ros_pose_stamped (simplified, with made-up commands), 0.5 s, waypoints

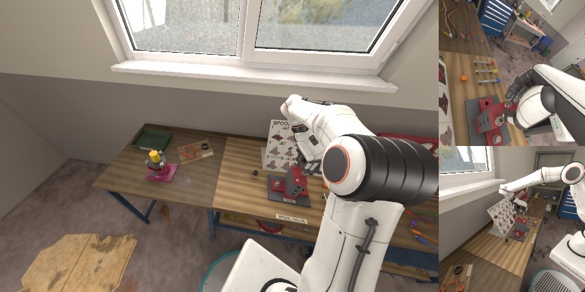R 573 109 236, -2 -5 -100, -34 -94 5, 26, tips 21 43 177, 34 90 178, 9 90 178, -14 57 93, -31 56 84. Base. Camera 7 204 807, 56 40 -73, 58 -82 0
pose: {position: {x: 0.5726, y: 0.1092, z: 0.2356}, orientation: {x: 0.985, y: -0.173, z: -0.004, w: 0.026}}
gripper: {position: 0.0262}
thumb: {thumb_x: 0.0208, thumb_y: 0.0426, thumb_z: 0.1766}
index: {index_x: 0.0338, index_y: 0.0901, index_z: 0.1779}
middle: {middle_x: 0.0089, middle_y: 0.0902, middle_z: 0.1776}
ring: {ring_x: -0.0137, ring_y: 0.0571, ring_z: 0.0933}
little: {little_x: -0.0306, little_y: 0.0557, little_z: 0.0845}
base: {forward: 0.0000, left: 0.0000, turn_left: 0.000}

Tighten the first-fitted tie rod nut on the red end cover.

pose: {position: {x: 0.5643, y: 0.0975, z: 0.2345}, orientation: {x: 0.991, y: 0.133, z: 0.004, w: 0.028}}
gripper: {position: 0.0265}
thumb: {thumb_x: 0.0209, thumb_y: 0.0431, thumb_z: 0.1762}
index: {index_x: 0.0335, index_y: 0.0906, index_z: 0.1783}
middle: {middle_x: 0.0093, middle_y: 0.0906, middle_z: 0.1777}
ring: {ring_x: -0.0138, ring_y: 0.0576, ring_z: 0.0932}
little: {little_x: -0.0304, little_y: 0.0557, little_z: 0.0846}
